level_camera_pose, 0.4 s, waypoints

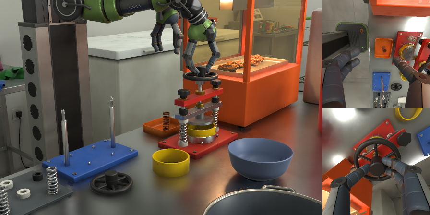R 123 242 1213, 0 100 -1, -95 0 -31, 21, tips 0 -19 143, 12 19 145, -12 19 146. L 21 207 1407, 0 100 0, 71 0 -71, 69, tips 0 44 146, 12 -42 147, -12 -42 147. Base. Camera 488, 0 29 96, 100 0 0
R531561553500600499405500469021t500500500i500500500m500500500 L505552602500600500571500429069t500500500i500500500m500500500 B500500500

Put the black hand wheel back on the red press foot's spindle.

R531561553500600500405500469006t500532481i500472488m500470487 L506552601500600500571500429070m500499500
